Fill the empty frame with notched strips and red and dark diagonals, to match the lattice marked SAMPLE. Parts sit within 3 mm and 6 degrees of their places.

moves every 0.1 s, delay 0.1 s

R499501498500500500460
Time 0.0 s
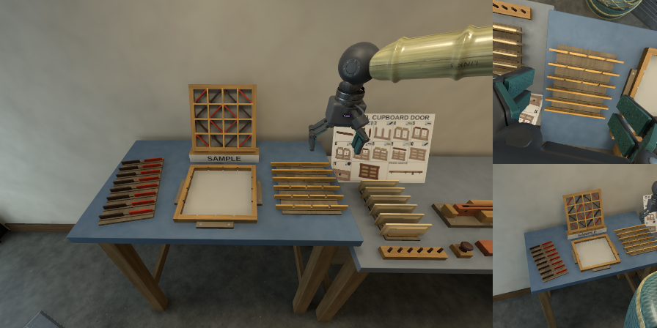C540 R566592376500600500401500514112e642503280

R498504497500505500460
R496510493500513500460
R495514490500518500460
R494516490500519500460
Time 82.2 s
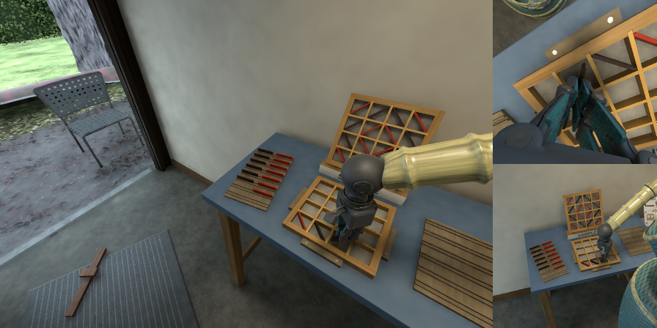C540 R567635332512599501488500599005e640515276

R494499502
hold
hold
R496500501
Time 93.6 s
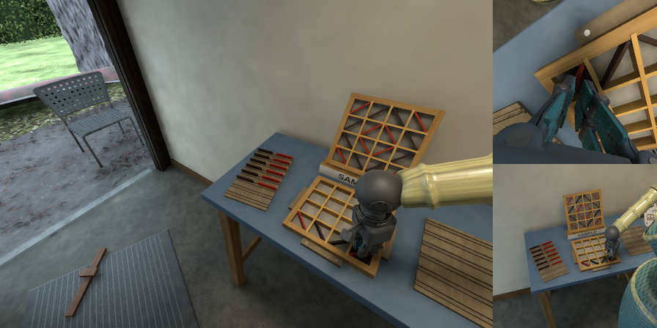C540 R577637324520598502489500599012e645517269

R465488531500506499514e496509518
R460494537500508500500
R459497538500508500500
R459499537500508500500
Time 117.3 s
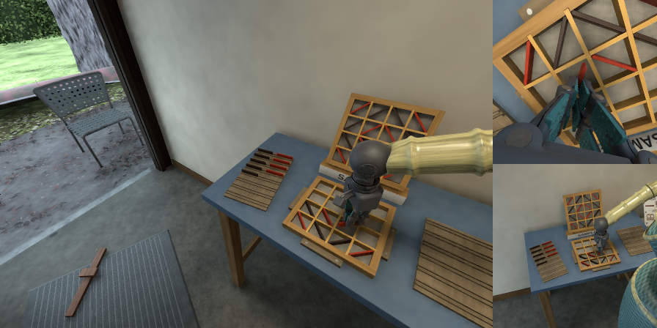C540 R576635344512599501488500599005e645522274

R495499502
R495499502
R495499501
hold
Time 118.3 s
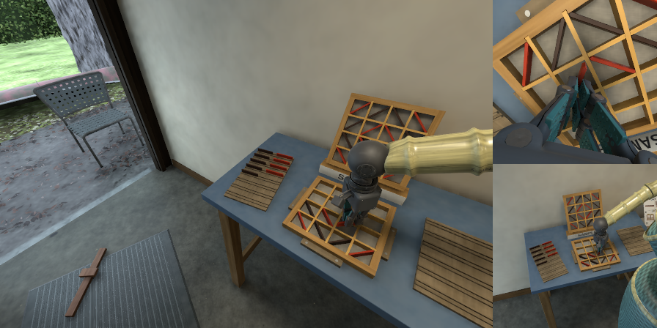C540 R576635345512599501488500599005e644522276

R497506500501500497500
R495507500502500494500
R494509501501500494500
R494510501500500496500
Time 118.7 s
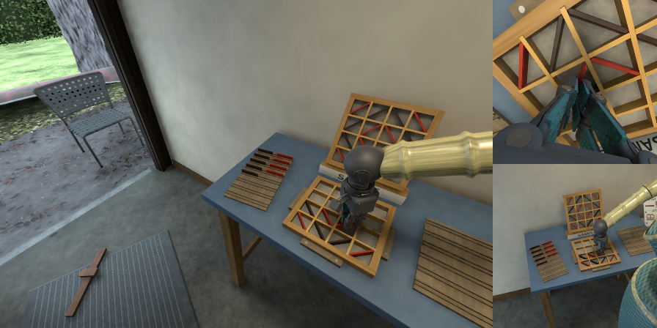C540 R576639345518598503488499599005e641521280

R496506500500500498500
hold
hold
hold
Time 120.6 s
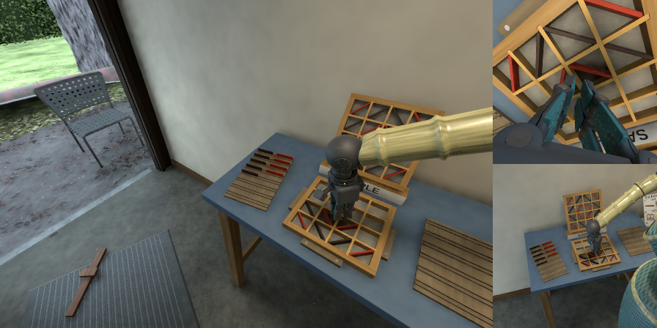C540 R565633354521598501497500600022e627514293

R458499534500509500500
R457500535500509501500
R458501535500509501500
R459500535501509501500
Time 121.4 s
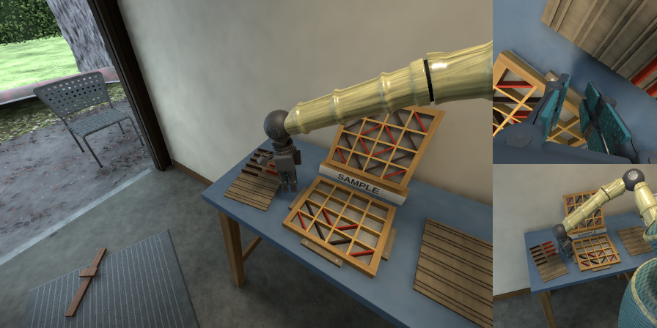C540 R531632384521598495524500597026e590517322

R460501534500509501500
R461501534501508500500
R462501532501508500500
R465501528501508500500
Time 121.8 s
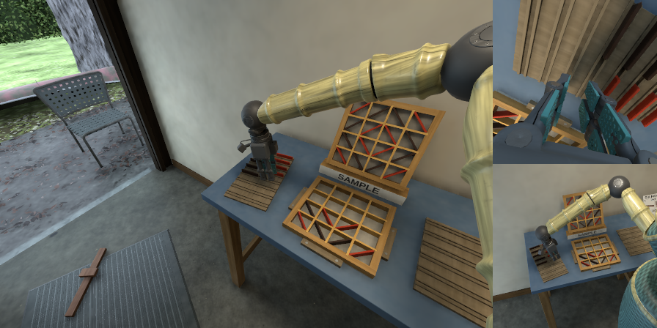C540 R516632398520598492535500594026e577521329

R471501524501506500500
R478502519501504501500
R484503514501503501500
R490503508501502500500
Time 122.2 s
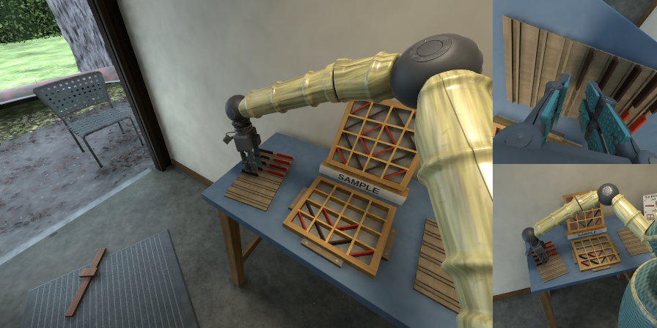C540 R503633409518598491544500590026e562528336

hold
hold
hold
hold
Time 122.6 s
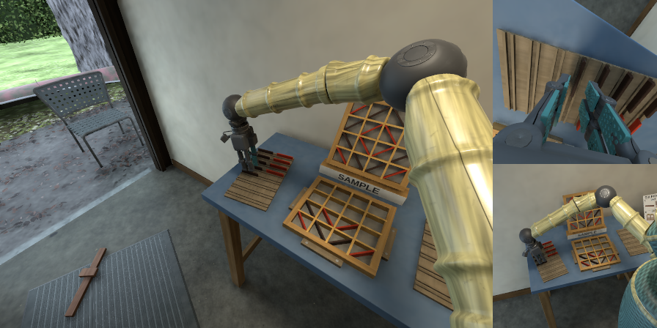C540 R502633411519598491545500589026e561528336

hold
R499501499
hold
R499500500
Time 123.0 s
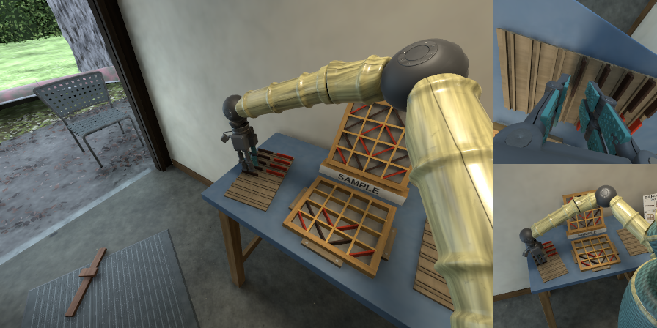C540 R502634411518598491545499589026e561528336

hold
hold
R498511500
R499520501499501500500
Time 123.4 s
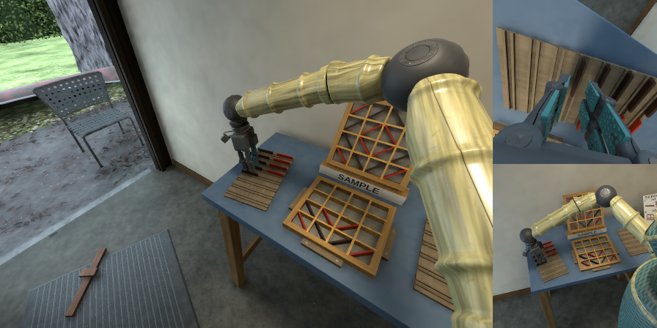C540 R502634411518598491545499589026e562528336

R499518501
R498510500500500500500
R497504499
hold
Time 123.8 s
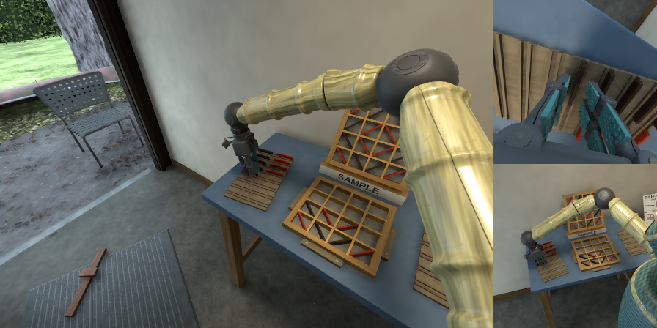C540 R502640411518598491546500589026e561532338

R498501500
R498501500500500500474
hold
hold
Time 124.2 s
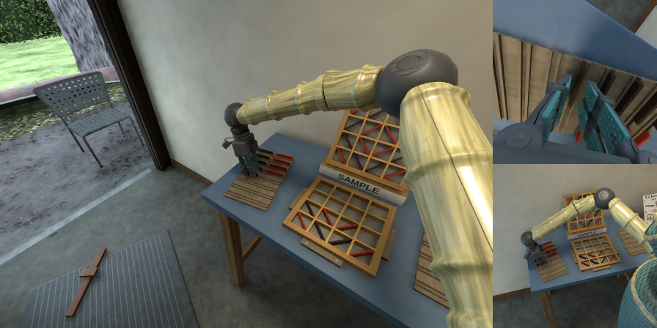C540 R502641411518598491546500589005e561532338

R498500500
R498498500
R499489499
R501481497500499500500
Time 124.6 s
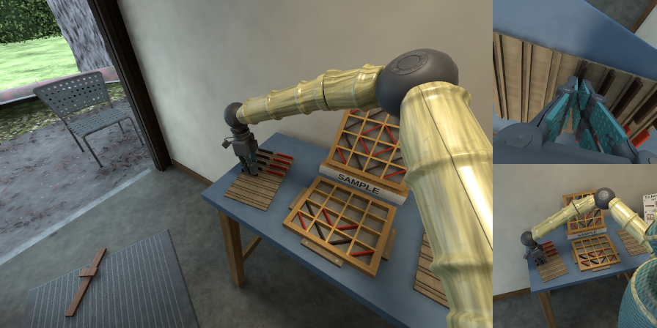C540 R502639411518598491546500589005e561531337

R513481487500497501500
R526487476500495501500
R535493468500493501500
R538498465500492501500
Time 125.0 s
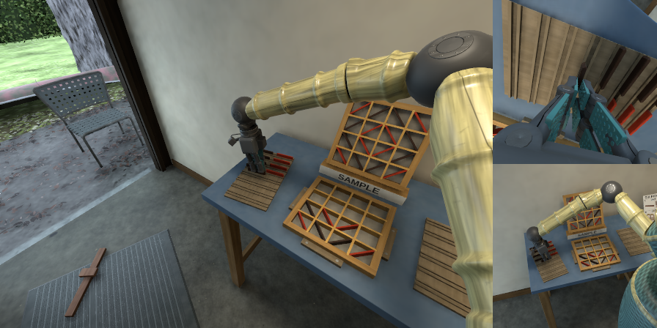C540 R513633402518598493539499592005e575523331

R538500465499492501500
R538500465499492500500
R538500465499492500500
R538500465500492501500
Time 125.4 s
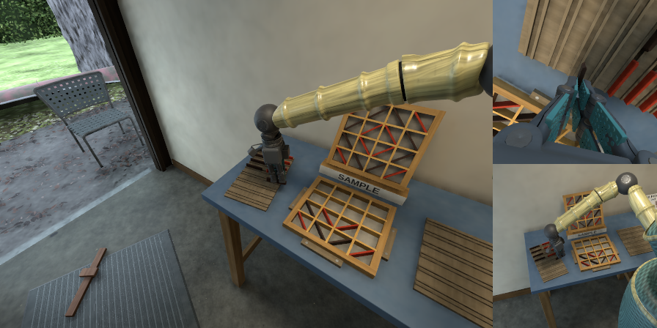C540 R529633388517598496529499596005e590519323

R538500464500493501500
R539500464499492501500
R538500465499492501500
R538500465499492500500
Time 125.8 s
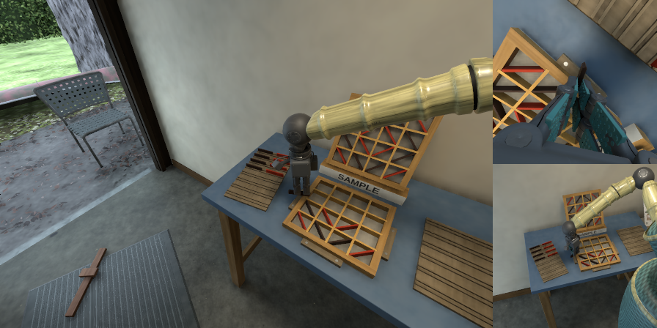C540 R549633370515599498515499599005e615516305

R537500465499492500500
R537500465499492500500
R538500465499492501500
R538500465499493501500
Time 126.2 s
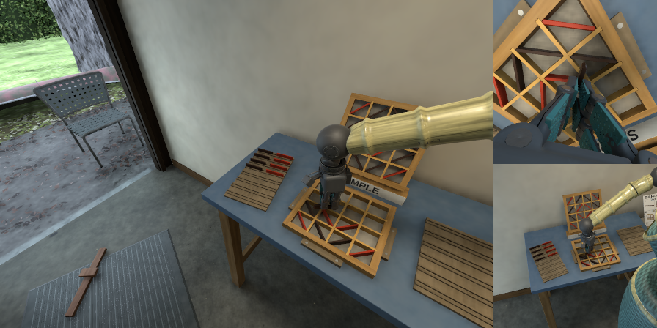C540 R567633355514599500503500600005e634518287

R536500466499493500500
R534501468499493500500
R528502473499494500500
R523503477499495500500
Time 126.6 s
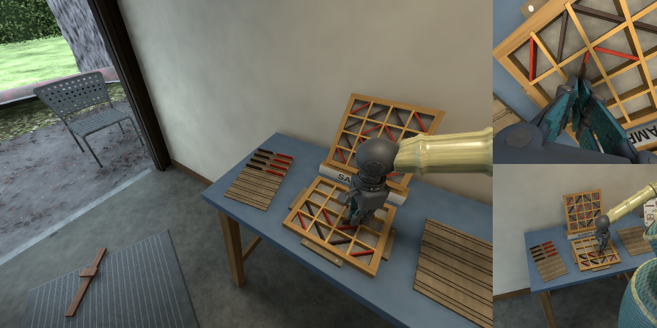C540 R581633342512599501494500600005e647522271

R516504485500496500500
R509505490
R502504496499499499500
R498501500
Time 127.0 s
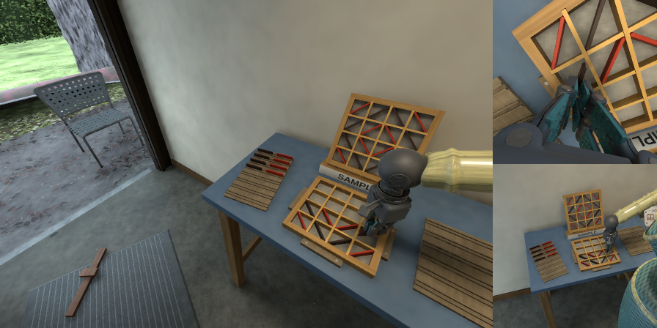C540 R588635335512599502488500599005e655529258

hold
R496499501
hold
hold
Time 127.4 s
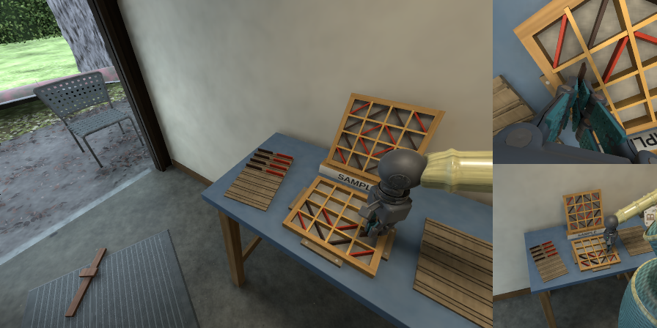C540 R589635335512599501488500599005e655529258

R495499501
R494499502
R494499502
hold
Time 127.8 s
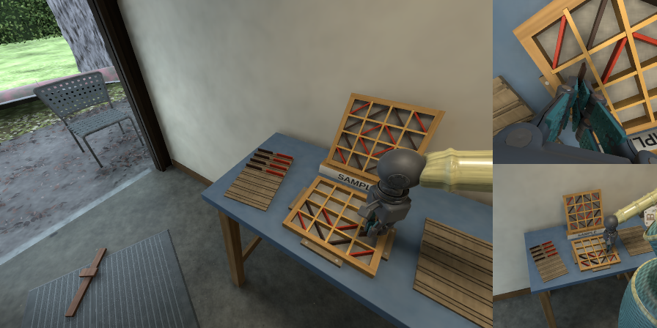C540 R588635336512599501488500599005e655528259

hold
hold
R494502501
R492504501
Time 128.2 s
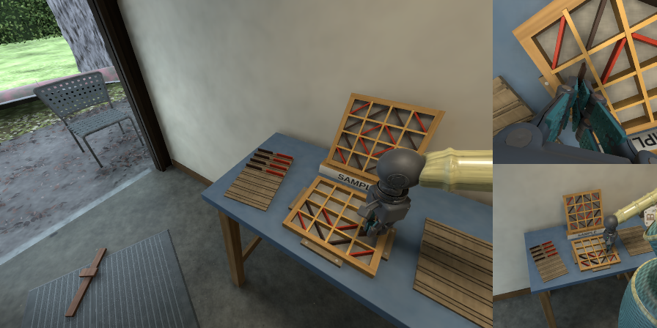C540 R588635336512599501488500599005e655528259

R494505501
R497506501
R497507501501500497500
R495507501501500494500
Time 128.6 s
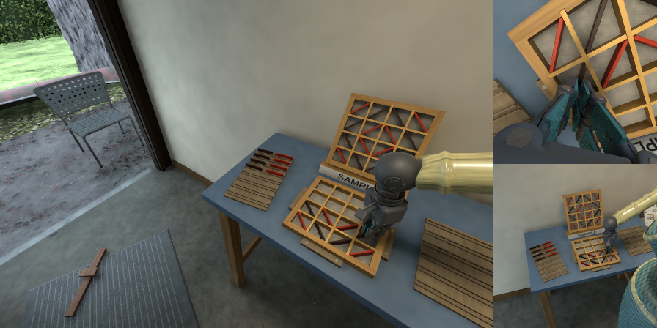C540 R587638336514599502488500599005e654528261

R494508501501500494500
R494509501500500496500
R496506500500500498500
hold
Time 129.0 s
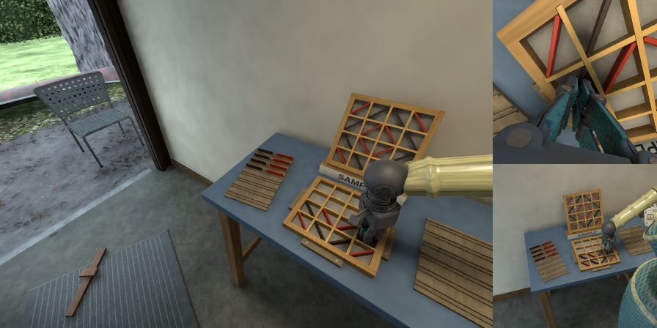C540 R587641336520598503488500599005e651526267

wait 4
R496500500
hold
hold
R496500501500500500510
R496500501500500500506
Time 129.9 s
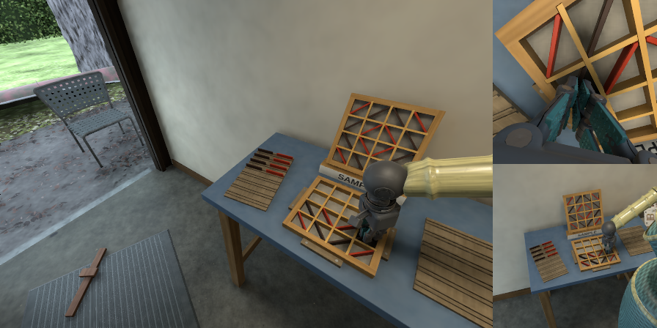C540 R587641336520598503488499599011e651526267

R496501500
hold
R496499501
R495491502
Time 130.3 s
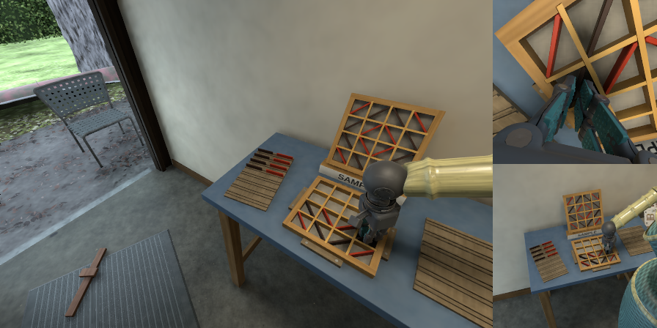C540 R587641336520598503488500599012e651526267

R492481505500501500500
R480479516500504500500
R468484528499506500514e493505520
R461492537499507500500e487507532
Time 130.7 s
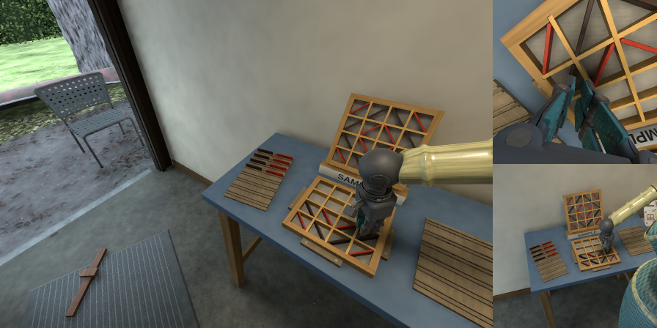C540 R580633342521598502493500600018e644520274

R459497540500508500500e485510535
R459499540500508500500
R458499540500508501500
R458500540501508501500
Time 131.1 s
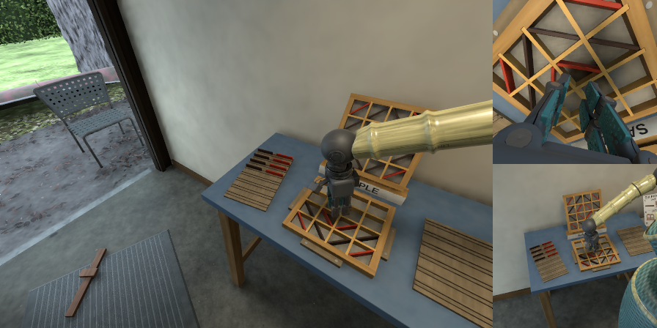C540 R564633359521598498505501600026e627516295

R459500539501508500500
R460500539501508500500
R460500540501508501500
R460500540501508501500
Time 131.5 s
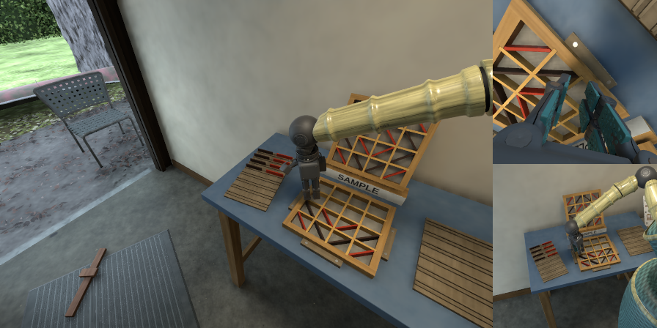C540 R547633377521598496517500598026e608516311

R460501539501507501500
R460501539501507500500
R460500539500508500500
R460500540500508501500
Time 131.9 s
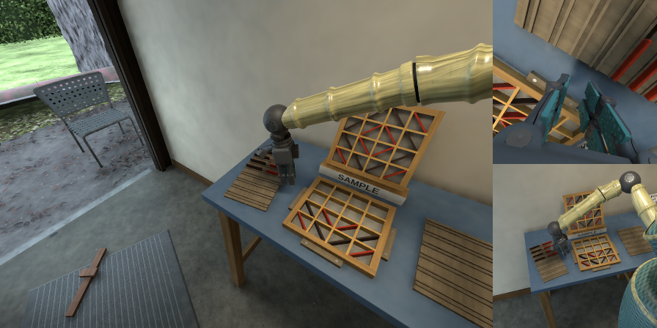C540 R531633394520598493529501596026e590520324

R461501539501508501500
R462501538501508500500
R464501536501507500500
R468502531501506500500
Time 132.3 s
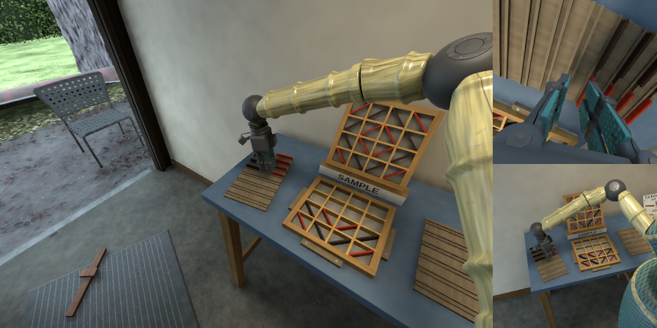C540 R516633409519598491539501592026e576526332

R474502526501505500500
R481502520501504500500
R487503513501503500500
R493502506
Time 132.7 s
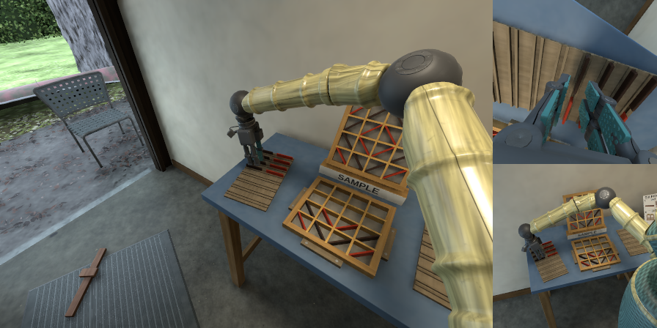C540 R506634419519598490546501589026e561533338

R497501502
hold
hold
hold
hold
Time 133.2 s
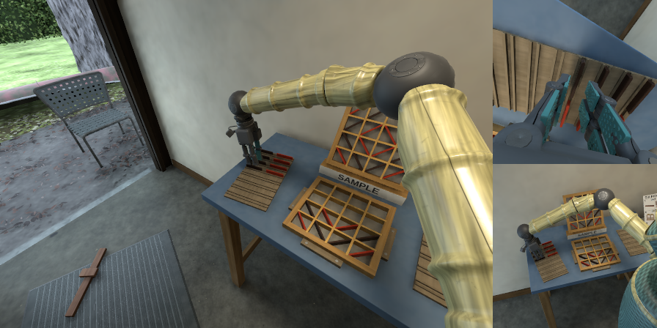C540 R506634420518598491546500589026e561533338

R500500499
R500500499
hold
hold
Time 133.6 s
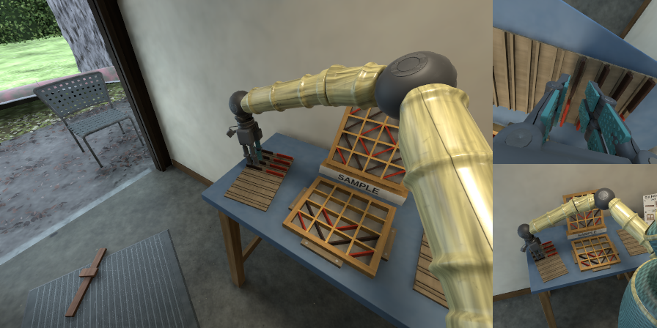C540 R506634420518598491546500589026e561533338

R499510499
R499519499
R499519499
R498511500
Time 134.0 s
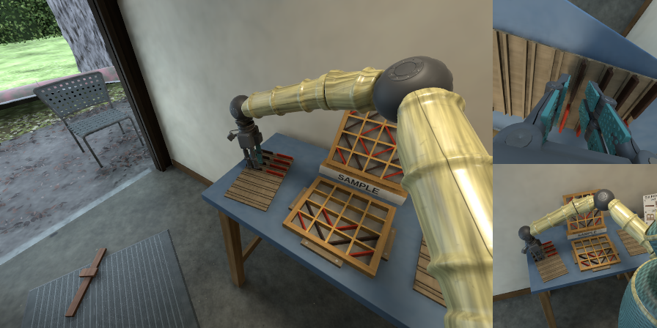C540 R507640419518598490546500589026e561536339

hold
R498500499
R498500499500500500474
R498501500
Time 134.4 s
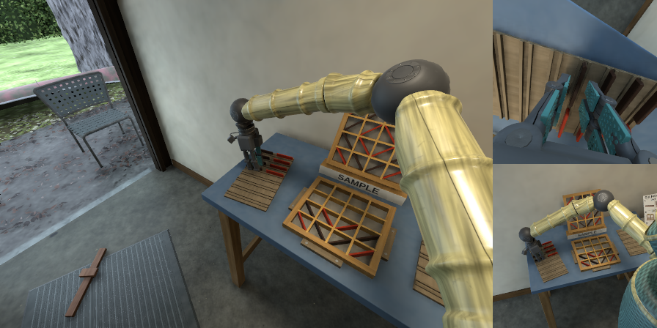C540 R507641419518598491546500589025e562537339

hold
hold
R498499500
R498491500
R500482498500499500500
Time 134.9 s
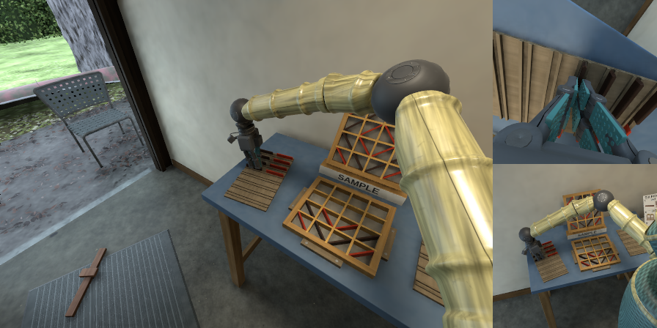C540 R507640420518598491546500589005e562536339

R510481489500496501500
R523486479500493501500
R532492473500490501500
R536496471500488502500
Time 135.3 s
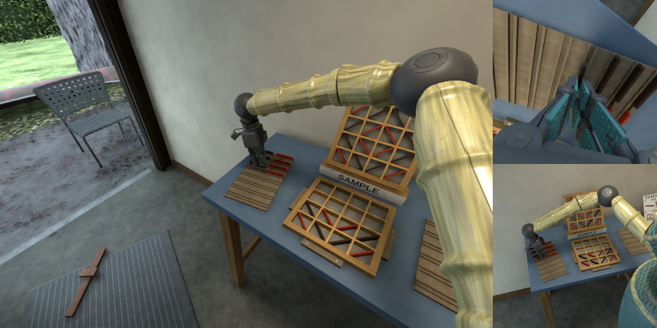C540 R514633414518598493538499592005e574528333

R536499469500488502500
R536500469500489501500
R536500469500488501500
R536500469499488501500
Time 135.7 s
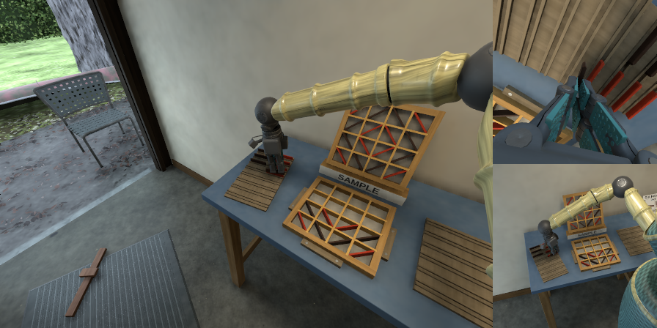C540 R531633400516599498521499598005e595523323

R537500469499488501500
R536500469499488502500
R534500471499489502500
R531501473499490501500
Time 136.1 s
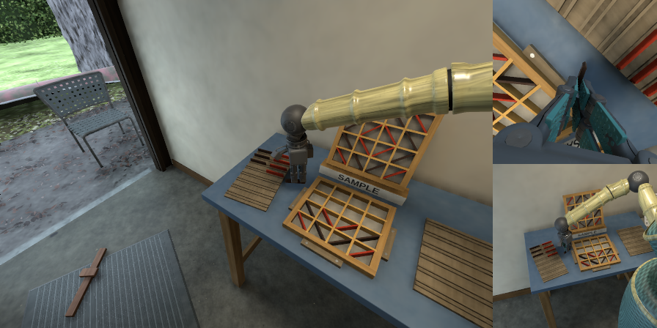C540 R548633386513599500502499600005e615522310

R526502478499492500500
R520503482499493500500
R513504487499495500500
R508505491500497500500
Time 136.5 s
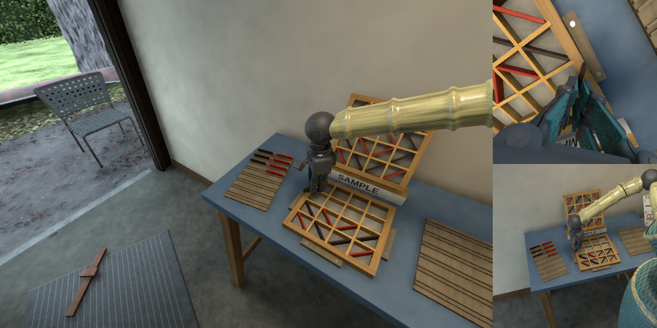C540 R559634377512599501491500600005e624523302

R503504496500498500500
hold
hold
hold
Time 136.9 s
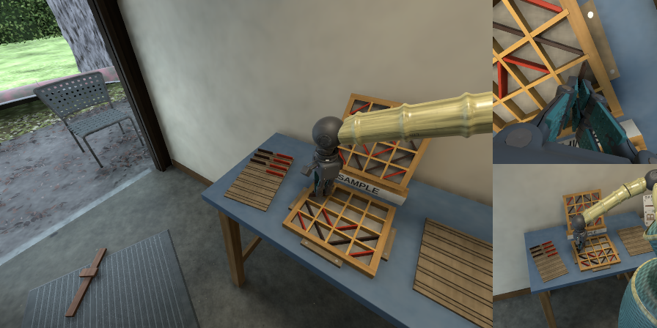C540 R562635375512599502488500599005e627524299

hold
hold
R495500501
hold
hold
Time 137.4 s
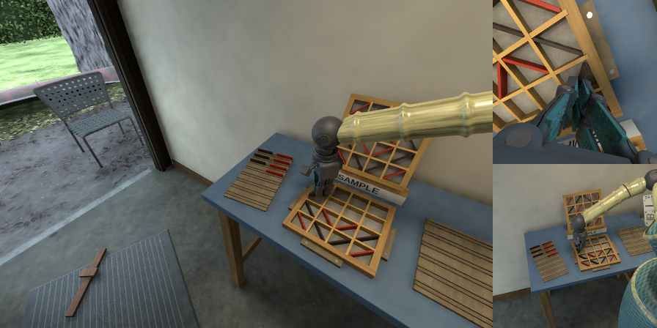C540 R562635375512599502488500599005e627524300

hold
R497502500
R496504501
R497505501
R499506500
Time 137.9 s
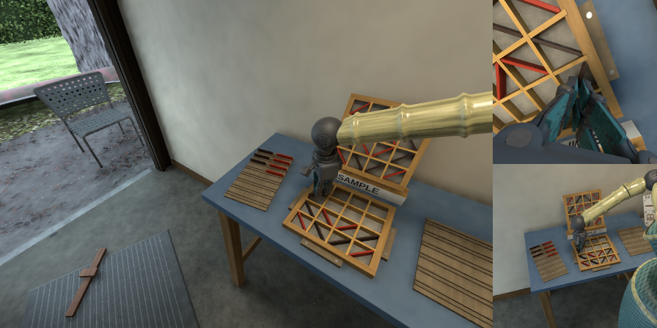C540 R562636375512599502488500599005e627524300

R498507500500500497500
R496507500501500494500
R494509500501500494500
R494509500500500496500
